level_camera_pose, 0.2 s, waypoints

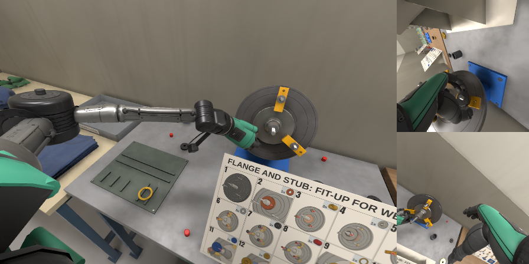R 336 -25 267, 0 100 0, 43 0 90, 96, tips 15 -12 123, 21 106 124, 4 106 125, -13 107 122, -28 104 102. L 153 393 443, 36 50 79, -75 -34 56, 50, tips 15 -14 124, 24 -79 126, 6 -79 126, -10 -40 66, -21 -39 59. Base. Head 26 39. Camera 569, -1 65 76, 100 1 0
R584494317500600500543500590096t500500500i500500500m500500500r500500500l500500500 L538598361536550579425466556050t500500500i500500500m500500500r500500500l500500500 B500500500 E500500

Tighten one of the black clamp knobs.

L539598361536550579424466556050
